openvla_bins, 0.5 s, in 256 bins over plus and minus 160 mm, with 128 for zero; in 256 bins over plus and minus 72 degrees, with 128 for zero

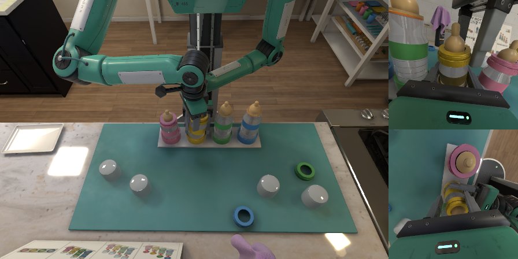R -7 -30 714, -3 60 80, -35 -76 55, 55. L 11 0 750, -2 82 -57, -100 -2 1, 61. Base. Camera 668, -2 -60 -80

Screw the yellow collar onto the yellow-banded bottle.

128 128 128 128 122 121 172 128 128 128 128 128 128 116 128 128 128
